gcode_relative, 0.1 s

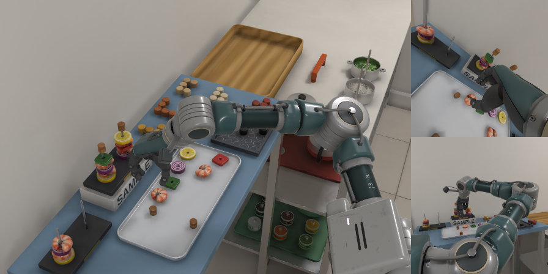R 609 -151 90, 1 0 -100, 98 17 1, 43, tips 15 18 125, 23 75 126, 7 76 125, -10 40 66, -21 39 59. Base. Camera 27 513 957, 42 -64 -65, -83 -55 0

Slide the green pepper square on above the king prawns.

G91 G1 X-1.5 Y-17.8 Z-7.9 A0.0 B0.0 C0.0 S42.8
